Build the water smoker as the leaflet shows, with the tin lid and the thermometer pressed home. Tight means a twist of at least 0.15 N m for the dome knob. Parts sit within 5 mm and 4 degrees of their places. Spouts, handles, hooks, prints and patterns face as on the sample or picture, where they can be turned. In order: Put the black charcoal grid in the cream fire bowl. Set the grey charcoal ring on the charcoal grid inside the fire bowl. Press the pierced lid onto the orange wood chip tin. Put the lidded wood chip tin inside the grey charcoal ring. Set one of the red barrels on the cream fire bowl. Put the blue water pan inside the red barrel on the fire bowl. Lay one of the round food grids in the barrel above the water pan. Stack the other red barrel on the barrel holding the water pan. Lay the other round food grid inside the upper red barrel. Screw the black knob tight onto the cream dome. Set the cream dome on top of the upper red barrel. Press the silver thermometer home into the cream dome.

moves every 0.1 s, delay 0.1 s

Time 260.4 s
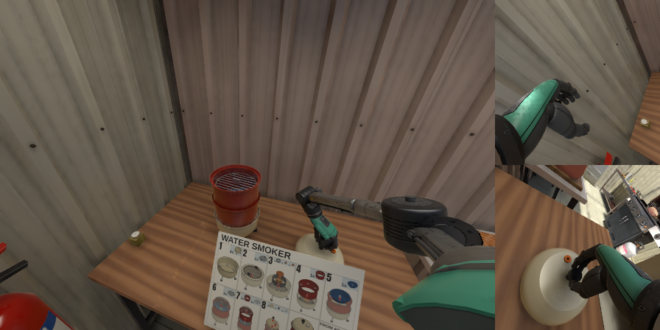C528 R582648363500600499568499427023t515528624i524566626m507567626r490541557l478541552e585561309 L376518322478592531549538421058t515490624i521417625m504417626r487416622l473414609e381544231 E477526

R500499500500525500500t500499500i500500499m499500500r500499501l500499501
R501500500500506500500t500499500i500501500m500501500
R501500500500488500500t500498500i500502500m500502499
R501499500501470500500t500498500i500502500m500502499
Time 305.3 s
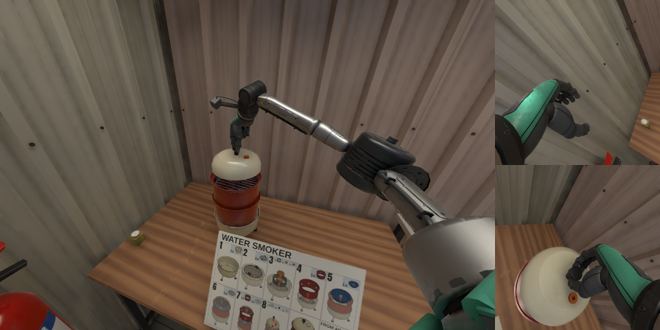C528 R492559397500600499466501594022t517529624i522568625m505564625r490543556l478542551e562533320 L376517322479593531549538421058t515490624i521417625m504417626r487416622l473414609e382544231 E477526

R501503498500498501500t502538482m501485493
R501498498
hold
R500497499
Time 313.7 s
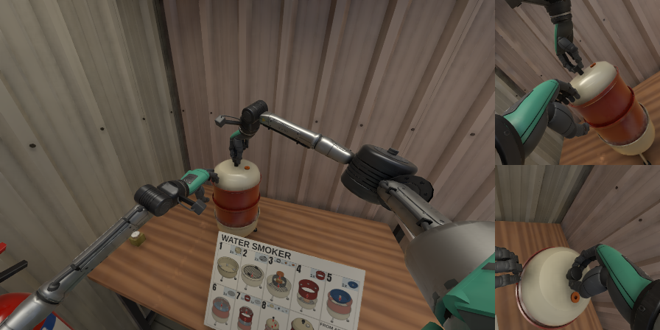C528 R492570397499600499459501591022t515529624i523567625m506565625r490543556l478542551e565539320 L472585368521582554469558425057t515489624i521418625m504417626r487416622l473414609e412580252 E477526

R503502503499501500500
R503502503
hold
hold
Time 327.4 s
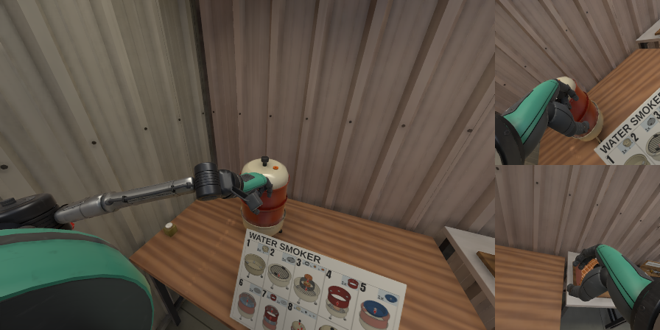C527 R659571280492590542566473570040t515519624i523574626m506574625r490540566l479539559e614537165 L507581349525594522441533426032t515486625i515421626m506456575r490460566l479461560e396540300 E532526

L476503510498495503500t500490498i501511498m500500498r500500498l500500498e500432489
L474503512498493502500t500500499i500501500m500500499r500500499l501500500e499458486
L468506515498492503500t500501500i500497500e500467485
L461510518498491504500m500500501r500500501l500500501e500472484
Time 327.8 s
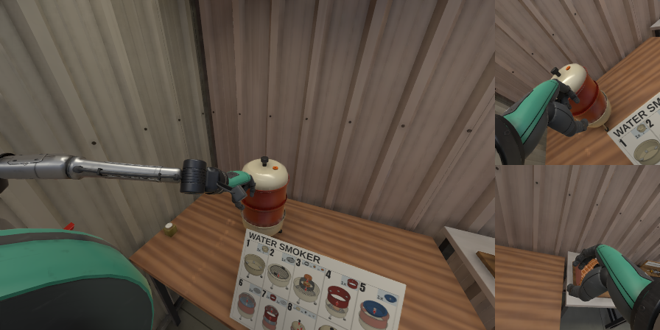C527 R659572280492590542566473570040t515519624i523574626m506574625r490540566l479539559e614537165 L498583353520596521446529421023t515480624i516428625m506456573r490460565l479461559e396520297 E532526

L457514520497490504500e500478486
L457518520497490504500e499486490
L458521519497490504500e500493495
L459523519497490504500e500498498
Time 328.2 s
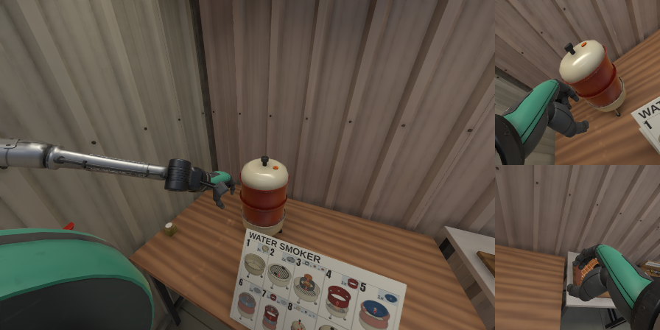C527 R659571280492590542566473570040t515519624i523574626m506574625r490540566l479539559e614537165 L480589361512597519456523413030t515485624i515422625m506456574r490460566l478461560e396511291 E532526

L460525519497491504500e500502501
L461526518497491504500e499505503
L461526518497491504500e499508505
L461526518498491504500e499510506
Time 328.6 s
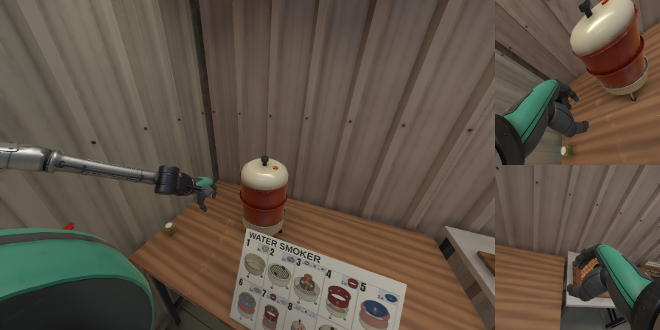C528 R659571280492590542566473570040t515519624i523574626m506574625r490540566l479539559e614537165 L460601369504599515469515406030t515485624i515422625m506456574r490460566l478461560e396512291 E532526

L461526518498491503500
L461526518497491503500
L462525519497491504500
L461526519498491504500
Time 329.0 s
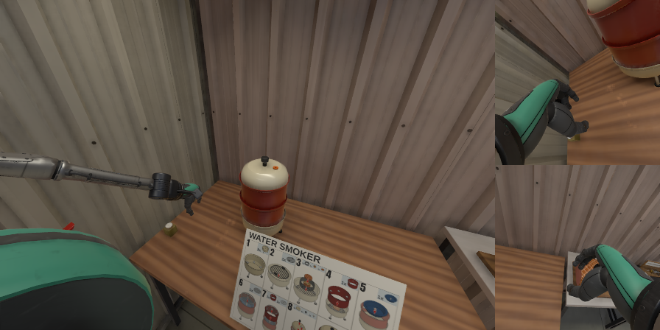C527 R659571280492590542566473570040t515519624i523574626m506574625r490540566l479539559e614537165 L445612376498599511479511403030t515485624i515422625m506456574r490460566l478461560e396516294 E532526

L461526519498491504500
L461526519497491504500
L461525519497491504500
L462525519498491504500
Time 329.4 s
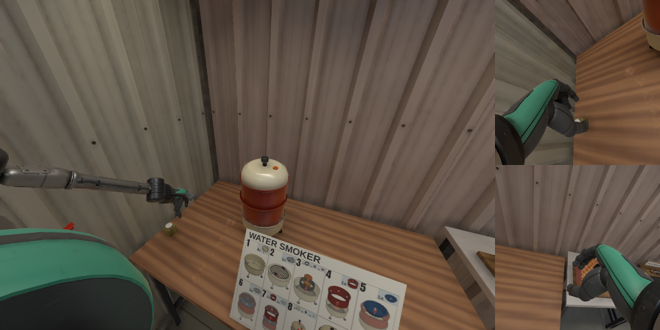C527 R659571280492590542566473570040t515519624i523574626m506574625r490540566l479539559e614537165 L427624384491599506492505400030t515484624i515422625m506456574r490460566l478461560e396525297 E532526

L462526519498491504500
L462528519498491504500
L464529517498492503500
L468530515499493503500
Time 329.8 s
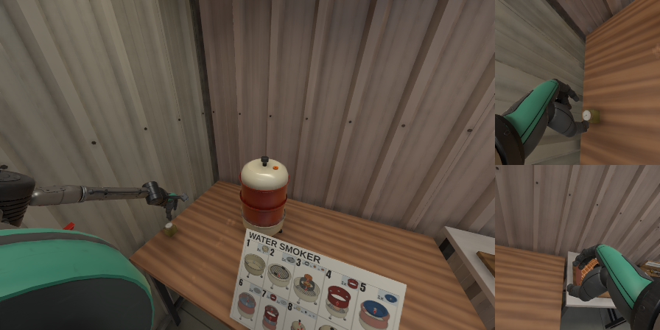C527 R659571280492590542566473570040t515519624i523574626m506574625r490540566l479539559e614537165 L410635392485599500506501400030t515484624i515422625m506456574r490460566l478461560e395541299 E532526

L479528511499495502500
L491524505500497501500
L498515502
L501507501
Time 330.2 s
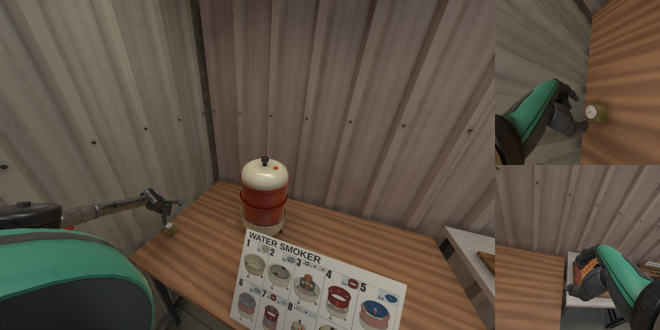C528 R659571280492590542566473570040t515519624i523574626m506574625r490540566l479539559e614537164 L401648395483598496513498401030t515484624i515422625m506456574r490460566l478461560e399557300 E532526

L501502501
hold
hold
hold
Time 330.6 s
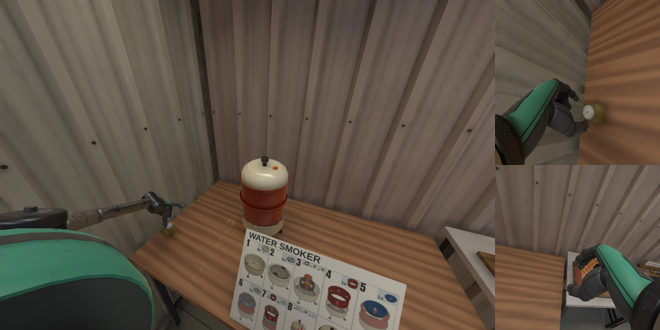C527 R659571280492590542566473570040t515519624i523574626m506574625r490540566l479539559e614537165 L401650396482598497513499401030t515484624i515422625m506456574r490460566l478461560e400559300 E532526

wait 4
L500507500
L499515499
L498517499
L499515500
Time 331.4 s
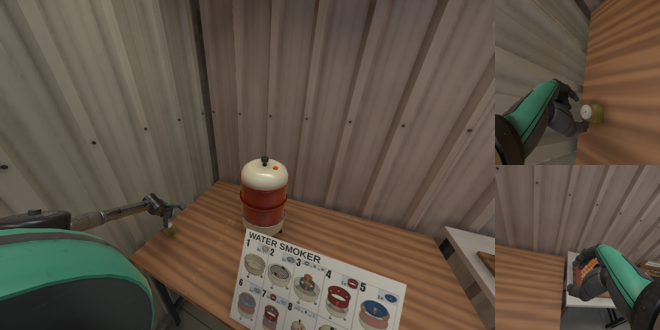C527 R659571280492590542566473570040t515519624i523574626m506574625r490540566l479539559e614537165 L401653396482598497513499401030t515484624i515422625m506456574r490460566l478461560e401562300 E532526

L500512500
L500508500
L499504500
L499501500
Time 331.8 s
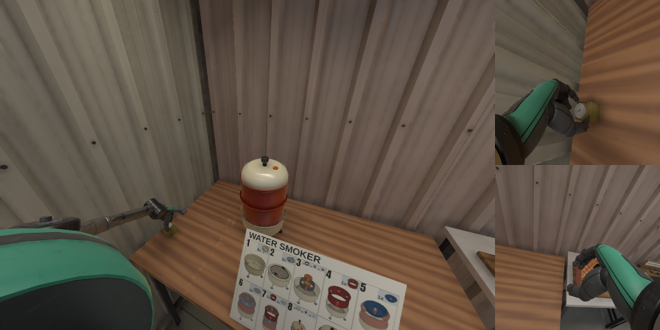C527 R659571280492590542566473570040t515519624i523574626m506574625r490540566l479539559e614537165 L401659395482598497513499401030t515484624i515422625m506456574r490460566l478461560e404566301 E532526

hold
Lt500496500i500503500
Lt500490500i500508500
Lt500494500i500511500
Lt500495500i500505500
